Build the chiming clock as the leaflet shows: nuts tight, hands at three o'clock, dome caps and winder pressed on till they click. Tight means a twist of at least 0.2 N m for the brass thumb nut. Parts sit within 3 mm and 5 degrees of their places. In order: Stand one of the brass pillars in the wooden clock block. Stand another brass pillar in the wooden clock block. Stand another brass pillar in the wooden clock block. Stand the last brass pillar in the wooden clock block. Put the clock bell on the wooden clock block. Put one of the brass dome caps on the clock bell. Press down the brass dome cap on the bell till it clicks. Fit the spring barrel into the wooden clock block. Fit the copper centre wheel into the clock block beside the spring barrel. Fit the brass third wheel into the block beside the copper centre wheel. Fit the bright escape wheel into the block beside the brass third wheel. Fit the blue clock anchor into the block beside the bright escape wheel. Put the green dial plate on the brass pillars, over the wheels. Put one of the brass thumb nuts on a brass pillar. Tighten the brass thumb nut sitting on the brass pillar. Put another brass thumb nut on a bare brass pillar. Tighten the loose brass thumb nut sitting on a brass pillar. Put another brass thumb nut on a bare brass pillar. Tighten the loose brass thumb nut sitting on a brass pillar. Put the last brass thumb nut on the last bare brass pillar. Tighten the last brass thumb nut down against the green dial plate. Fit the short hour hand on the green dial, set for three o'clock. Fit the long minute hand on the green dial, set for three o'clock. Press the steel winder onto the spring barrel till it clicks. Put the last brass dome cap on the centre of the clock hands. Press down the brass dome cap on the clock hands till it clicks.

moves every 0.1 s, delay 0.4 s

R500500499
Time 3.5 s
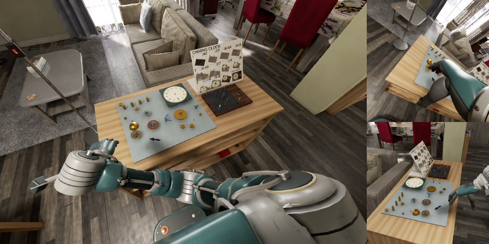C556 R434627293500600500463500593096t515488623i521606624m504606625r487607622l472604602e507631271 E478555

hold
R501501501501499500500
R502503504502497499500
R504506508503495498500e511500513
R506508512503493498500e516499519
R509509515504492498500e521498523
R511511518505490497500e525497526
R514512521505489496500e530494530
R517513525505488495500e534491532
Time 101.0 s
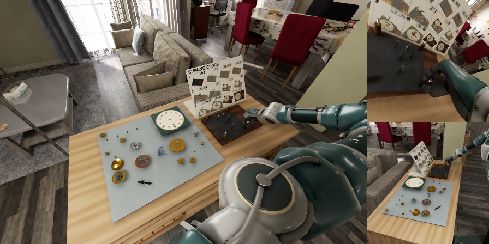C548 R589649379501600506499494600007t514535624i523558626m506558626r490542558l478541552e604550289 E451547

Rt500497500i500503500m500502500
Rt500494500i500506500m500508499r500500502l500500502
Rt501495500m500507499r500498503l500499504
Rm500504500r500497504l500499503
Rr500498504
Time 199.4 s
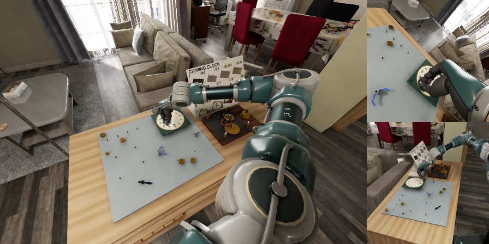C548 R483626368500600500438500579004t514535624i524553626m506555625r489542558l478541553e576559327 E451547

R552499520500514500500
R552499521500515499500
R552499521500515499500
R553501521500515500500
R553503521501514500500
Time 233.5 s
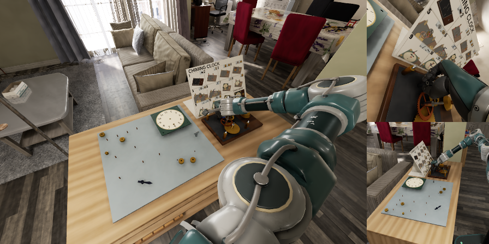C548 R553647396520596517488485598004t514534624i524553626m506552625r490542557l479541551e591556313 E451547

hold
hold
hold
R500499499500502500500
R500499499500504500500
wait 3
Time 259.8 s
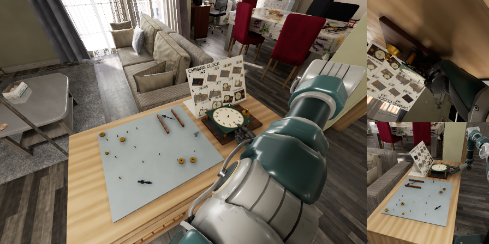C548 R573640370457473586485596523000t516549621i523564624m505564624r490542556l478542551e584549320 E451547

R500507500
R500507499
R499504499
hold
hold
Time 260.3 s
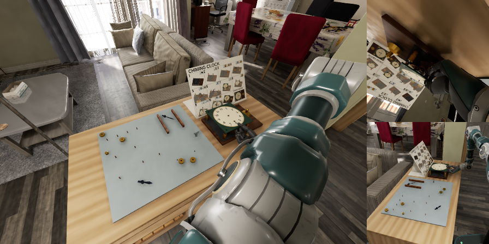C548 R573639370456473586485596523000t515549621i523564624m505564624r490542556l478542551e584547320 E451547

hold
hold
R499496500
R499492500
R499489500
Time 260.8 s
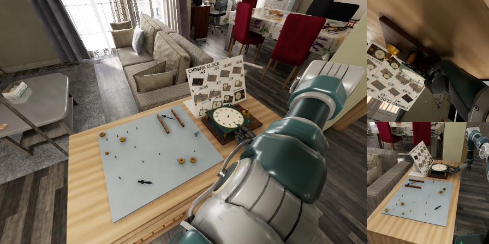C548 R573641370456473586485596523000t515549621i523564624m505564624r490542556l478542551e583549320 E451547

R499490499
R499496499
R500502500
R500505500
R500505499
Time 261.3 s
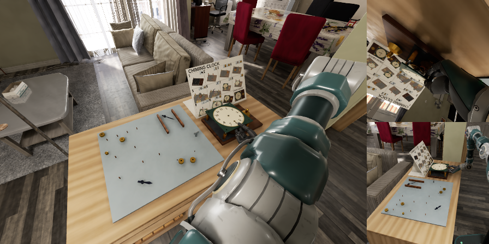C548 R573638370456473586485596523000t515549621i523564624m505564624r490542556l478542551e584547320 E451547

R499505499
R499505499
R499503499
hold
hold
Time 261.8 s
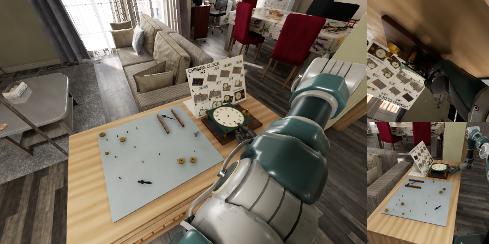C548 R573639370456473586485596523000t515549621i523564624m505564624r490542556l478542551e583548320 E451547

hold
hold
R499496500
R499492500
R499490500501499500500
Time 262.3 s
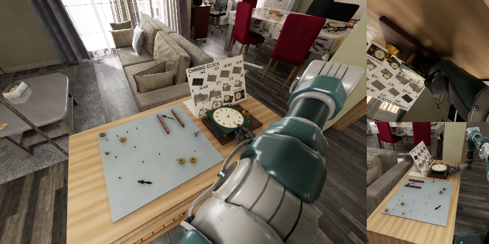C548 R573641370456473586485596523000t515549621i523564624m505564624r490542556l478542551e583549320 E451547

R499492499
R499498499
R499503500
R500507500
R499507499
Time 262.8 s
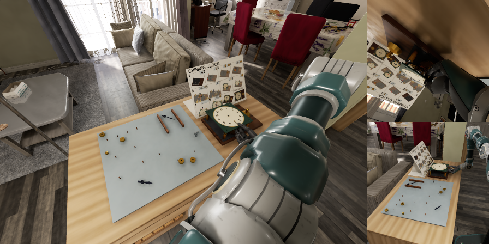C548 R573638370455473585485596523000t515549621i523564624m505564624r490542556l478542551e584547320 E451547

R499504499
hold
hold
hold
hold
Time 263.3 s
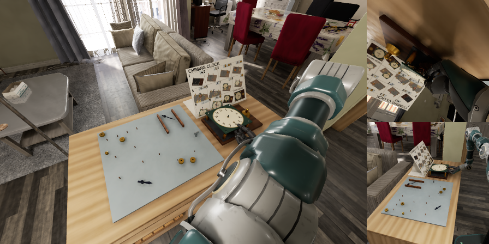C548 R573641370455473585485596523000t515549621i523564624m505564624r490542556l478542551e583549320 E451547

R500496500
R500492500
R499489499
R499490499t502524486m501491496
R499496499
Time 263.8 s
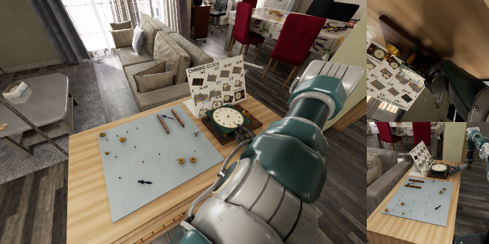C548 R573641370455473585485596522000t515549621i523564624m505564624r490542556l478542551e583549320 E451547

R500502500
R500505499
R499505499
R499505499
R499505499
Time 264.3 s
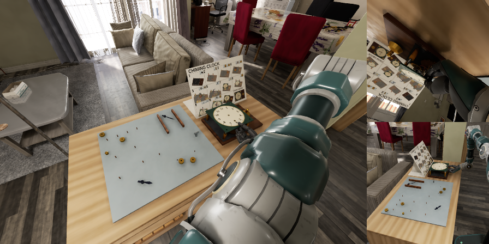C548 R573638370455473585485596523000t515549621i523563624m507565624r490542556l478542551e584546320 E451547

hold
hold
hold
R499500500
hold
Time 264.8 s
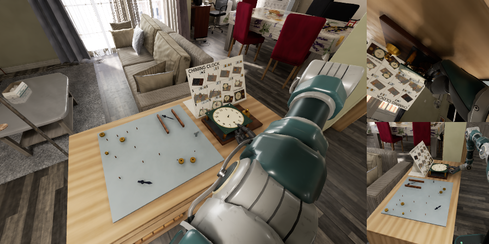C548 R573640370455473585485596523000t515549621i523563624m507564624r490542556l478542551e583549320 E451547

hold
R499497500
R499494500
R499491500
R499492500t504524486i499487496m499490496
R499497500
R499503499
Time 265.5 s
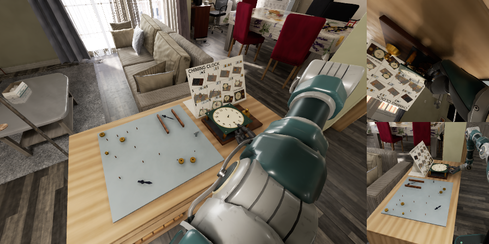C548 R573640370455473585485596522000t515549621i523563624m507565624r490542556l478542551e583549320 E451547

R499506499
R499507499
hold
R500501500
hold
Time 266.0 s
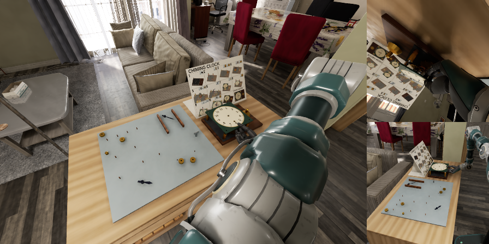C548 R573639370455473585485596523000t516549621i524564625m506565624r490542556l478542551e583547320 E451547

hold
hold
R499500500497500497500t502513494i499493498m500495498
R499500501493500495500t500501500i500499500m500499500
R499500501490500493500t500499500i500501500m500501500e503481493
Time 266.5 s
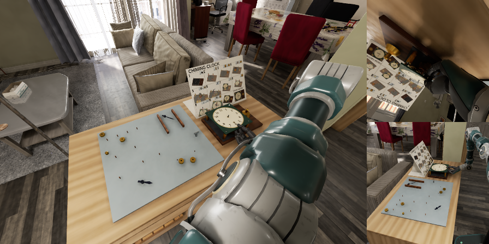C548 R573641370455473585485596522000t516549621i524563625m506564624r490542556l478542551e583549321 E451547

R499500500489500493500t500499499i500502500m500502500
R498499501489500492500t500499499i500503500m500503500
R498499501488500492500t500498500i500503500m500503500
R498499501487500492500t499488502i500505500m500506501r500500503l501498502
R498500501487500493500t499484502i500505500m500507501r500499504l500499503
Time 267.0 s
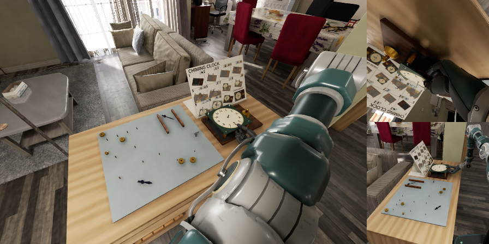C548 R573641370454484587491599514002t516547622i524564625m506564624r490542556l478542551e584544319 E451547

R498500501486500493500t500486502m500508501r500497504l501498505
R498501502485500492500t500491501i500501500m500508501r500499505l500499504
R498501501485500492500i500498501r500499505
R499501500486500492500i500497501m500508502r500500504l500500502
R503501494487500493500i500496500
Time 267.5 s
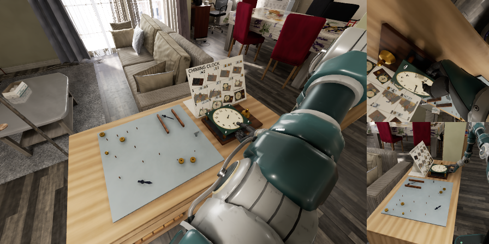C548 R572642371454509588504600492018t515537623i524571625m506569624r490542559l478541553e583533316 E451547

R506501487489500494500i500496500m500508502l501500502
R508500482491500496500m501502501r500500501
R508499480493500496500t500499500m500495499
R506498486m500492499l500499501
Rm500492499
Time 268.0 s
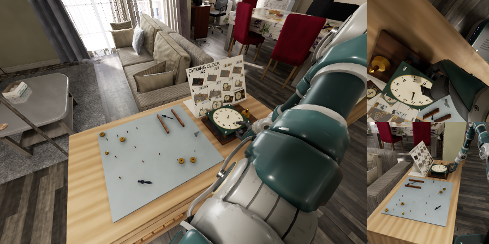C548 R573643370457539582518592466029t515528624i524568625m506577626r490540565l478540558e580524315 E451547

Rm500494500
Rm500496500
hold
hold
R498500498
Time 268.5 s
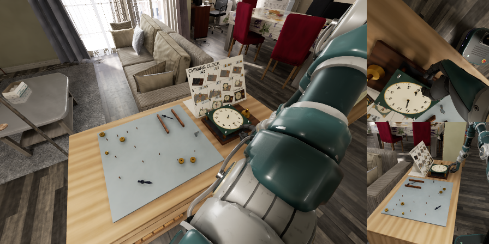C548 R576644364459547579522588459026t515527624i524566626m506571625r490540566l479539560e578520315 E451547

hold
hold
hold
R499500499
hold
hold
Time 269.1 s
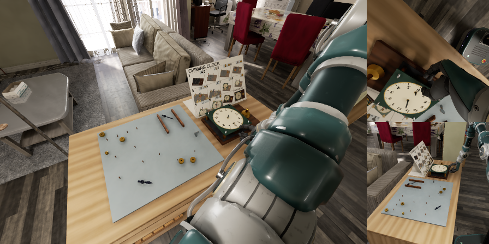C548 R576644364459547578522588459024t515527624i524566626m506567625r490540566l478539560e578520314 E451547

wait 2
R499487499
R499474499499500500500t500496501i500503500m500503500
R498465498499503502500t500491501i500509500m500509500
R495467498500506504500t500491500
R495473499500511507500
R494481499500514509500
R493486498500516510500
R492488498500517510500
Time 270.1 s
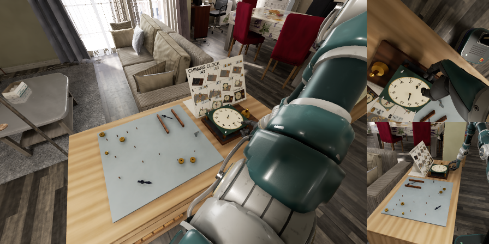C548 R576637364460547578521588458028t515525624i524568626m506569625r490540566l478539560e573513313 E451547

R492492497499517510500
R491496497498516511500
R491499497498516511500
R491500497498516510500
R490501496497516510500
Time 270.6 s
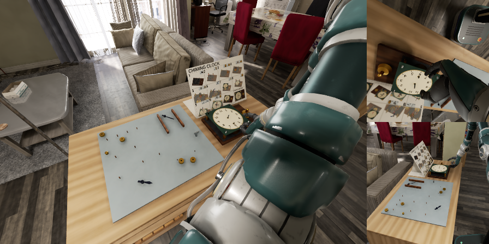C548 R573625363474542587496589455043t515518624i524575626m506576625r490540566l478539560e569505309 E451547

R489501495497516511500
R488501495497516511500
R487501495496515510500
R488501495496515510500
R488501494496515511500
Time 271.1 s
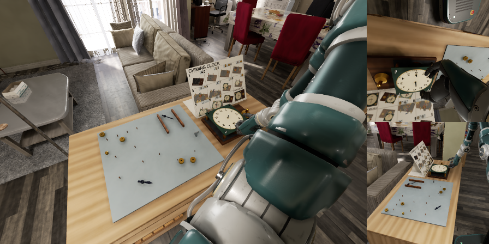C548 R570624362492543590467584457043t515518624i524575626m506576625r490540566l478539560e570504307 E451547

R486501493496515511500
R485501493495515511500
R484500493494515510500
R485500493494515510500
R484500492494515511500
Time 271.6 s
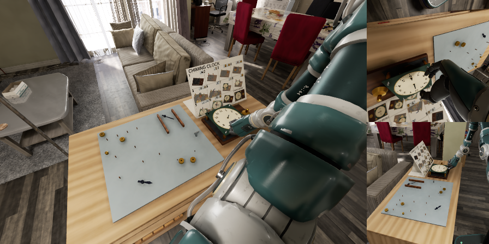C548 R565625360508549587441573465043t515518624i524575626m506576625r490540566l478539560e572504306 E451547

R483500492494515511500
R482501491493515511500
R481501491493514511500
R481500491493514511500
R481500490492514510500
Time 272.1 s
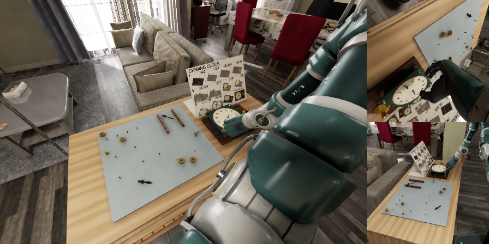C548 R558626357520560578421556477043t515518624i524575626m506576625r490540566l478539560e573503304 E451547

R480500490492514510500
R478501489492514511500
R478501488491513511500e504504503
R478501488491513511500e503504503
R478501488490513510500e503505503
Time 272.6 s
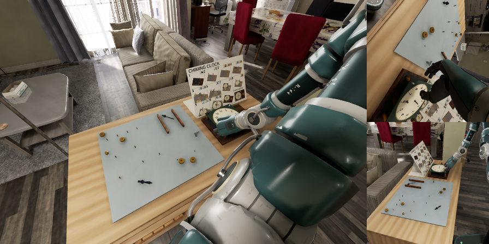C548 R550627352525572565408539492043t515518624i524575626m506576625r490540566l478539560e575504302 E451547

R476501488490513510500e504507502
R475500488490513510500
R475502486490513510500
R475504486489512510500
R475508486489512510500
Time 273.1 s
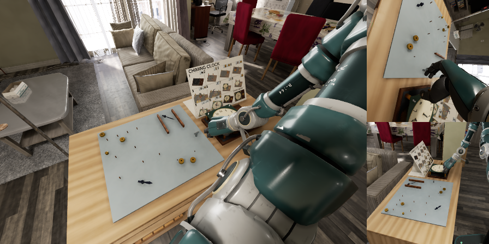C548 R538628346523587544403520512043t515518624i524575626m506576625r490540566l478539560e575505304 E451547

R474515485488512510500
R472523484488511510500
R472527484488511510500
R475528486489510509500
R482526489493507506500
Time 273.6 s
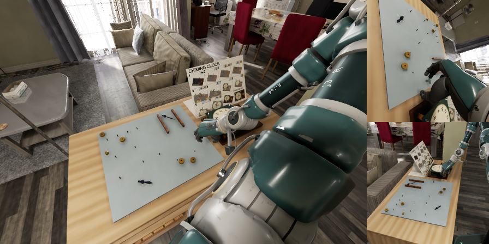C548 R525630339514596522405507531043t515518624i524575626m506576625r490540566l478539560e576509307 E451547

R490523493496504503500e502529514
R496514496e500516508
R498505499500500501500e501505503
Re503502499
R500499499
